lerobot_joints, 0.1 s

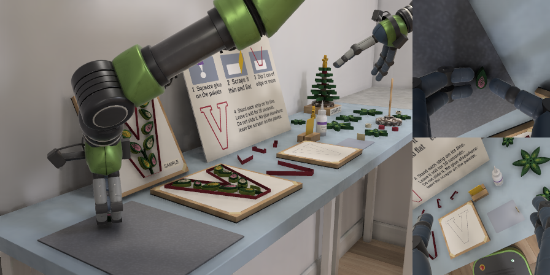R joints 13 -26 118 59 -63 66, 446 -188 205, 63 5 -78, -22 -95 -24, 126, tips 0 -75 146, 12 74 147, -12 74 147. L joints 46 27 35 -129 60 -101, 495 532 11, 7 -4 -100, 88 -47 8, 18, tips 0 18 130, 12 -17 131, -12 -17 131. Torso joints 799. Base. Camera -153 919 330, 70 -67 -24, -69 -72 -1
{"right_j1.pos": 12.6, "right_j2.pos": -25.9, "right_j3.pos": 117.9, "right_j4.pos": 59.4, "right_j5.pos": -63.2, "right_j6.pos": 66.2, "right_grip.pos": 100, "right_thumb_x.pos": 0.0, "right_thumb_y.pos": -74.9, "right_thumb_z.pos": 145.6, "right_index_x.pos": 11.5, "right_index_y.pos": 73.6, "right_index_z.pos": 146.7, "right_middle_x.pos": -11.5, "right_middle_y.pos": 73.6, "right_middle_z.pos": 146.7, "left_j1.pos": 46.3, "left_j2.pos": 26.7, "left_j3.pos": 35.2, "left_j4.pos": -128.5, "left_j5.pos": 59.7, "left_j6.pos": -100.5, "left_grip.pos": 14, "left_thumb_x.pos": 0.0, "left_thumb_y.pos": 18.1, "left_thumb_z.pos": 130.1, "left_index_x.pos": 11.5, "left_index_y.pos": -16.7, "left_index_z.pos": 130.7, "left_middle_x.pos": -11.5, "left_middle_y.pos": -17.0, "left_middle_z.pos": 130.8, "t1.pos": 799.1, "forward.pos": 0.0, "left.pos": 0.0, "turn_left.pos": 0.0}

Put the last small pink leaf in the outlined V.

{"right_j1.pos": 12.5, "right_j2.pos": -25.8, "right_j3.pos": 117.9, "right_j4.pos": 59.4, "right_j5.pos": -63.2, "right_j6.pos": 66.3, "right_grip.pos": 100, "right_thumb_x.pos": 0.0, "right_thumb_y.pos": -74.8, "right_thumb_z.pos": 145.6, "right_index_x.pos": 11.5, "right_index_y.pos": 73.6, "right_index_z.pos": 146.8, "right_middle_x.pos": -11.5, "right_middle_y.pos": 73.6, "right_middle_z.pos": 146.8, "left_j1.pos": 46.3, "left_j2.pos": 26.7, "left_j3.pos": 35.2, "left_j4.pos": -128.6, "left_j5.pos": 59.7, "left_j6.pos": -100.5, "left_grip.pos": 10, "left_thumb_x.pos": 0.0, "left_thumb_y.pos": 13.1, "left_thumb_z.pos": 130.1, "left_index_x.pos": 11.5, "left_index_y.pos": -12.7, "left_index_z.pos": 130.7, "left_middle_x.pos": -11.5, "left_middle_y.pos": -13.0, "left_middle_z.pos": 130.8, "t1.pos": 799.1, "forward.pos": 0.0, "left.pos": -0.1, "turn_left.pos": 0.0}
